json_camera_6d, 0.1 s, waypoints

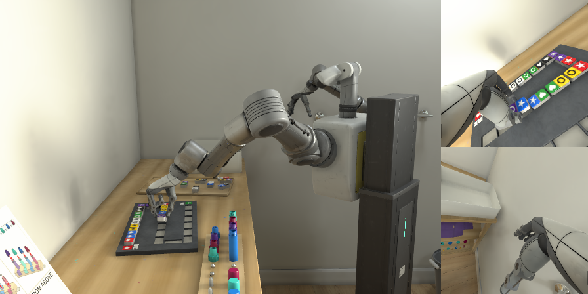R 409 -172 2200, 2 98 20, -72 -12 69, 104, tips 9 -10 133, 25 112 135, 7 113 135, -11 113 131. L -195 220 1400, 2 98 21, 100 -2 -1, 11, tips 15 -31 134, 16 -68 135, 7 -49 68, -12 -47 60. Base. Camera 1349, -2 -98 -20
{"right": {"position": [0.409, -0.172, 2.200], "rotation": [-0.698, 0.161, -0.698, -0.716, -0.123, 0.688], "gripper": 0.104, "thumb": [0.009, -0.010, 0.133], "index": [0.025, 0.112, 0.135], "middle": [0.007, 0.113, 0.135], "ring": [-0.011, 0.113, 0.131]}, "left": {"position": [-0.195, 0.220, 1.400], "rotation": [0.005, -0.210, 0.978, 1.000, -0.018, -0.009], "gripper": 0.011, "thumb": [0.015, -0.031, 0.134], "index": [0.016, -0.068, 0.135], "middle": [0.007, -0.049, 0.068], "ring": [-0.012, -0.047, 0.060]}, "base": [0.000, 0.000, 0.000]}

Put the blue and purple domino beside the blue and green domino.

{"right": {"position": [0.409, -0.173, 2.200], "rotation": [-0.698, 0.161, -0.698, -0.715, -0.124, 0.688], "gripper": 0.104, "thumb": [0.009, -0.010, 0.133], "index": [0.025, 0.112, 0.135], "middle": [0.007, 0.113, 0.135], "ring": [-0.011, 0.113, 0.131]}, "left": {"position": [-0.197, 0.230, 1.394], "rotation": [-0.048, -0.199, 0.979, 0.999, -0.034, 0.042], "gripper": 0.000, "thumb": [0.016, -0.046, 0.130], "index": [0.018, -0.053, 0.130], "middle": [0.007, -0.048, 0.068], "ring": [-0.011, -0.046, 0.061]}, "base": [0.000, 0.000, 0.000]}
